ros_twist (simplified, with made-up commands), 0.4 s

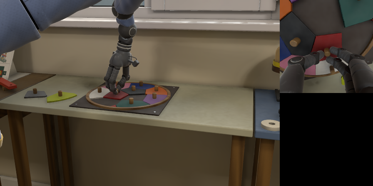R 744 -45 33, -10 21 -97, -99 -5 9, 9, tips 0 -17 177, 15 18 178, -15 10 177. Base. Camera -231 -1037 455, 72 63 -31, 65 -76 -2

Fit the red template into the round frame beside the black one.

twist: {linear: {x: 0.000, y: 0.002, z: 0.042}, angular: {x: 0.00, y: 0.00, z: 0.00}}
gripper: {position: 0.032}
thumb: {thumb_x: 0.000, thumb_y: -0.024, thumb_z: 0.000}
index: {index_x: 0.000, index_y: 0.016, index_z: 0.000}
middle: {middle_x: 0.000, middle_y: 0.032, middle_z: 0.002}
cmd_vel: {linear: {x: 0.000, y: 0.000}, angular: {z: 0.000}}
